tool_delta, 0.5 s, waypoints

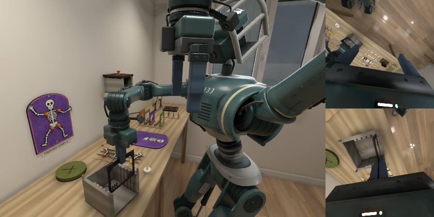R -136 336 485, 0 100 0, 84 0 -54, 1. L 40 63 292, 0 100 0, 13 0 -99, 110. Base. Camera 537, 1 29 96, 100 -3 0

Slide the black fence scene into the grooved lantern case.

R500500565500500500499 B500500500
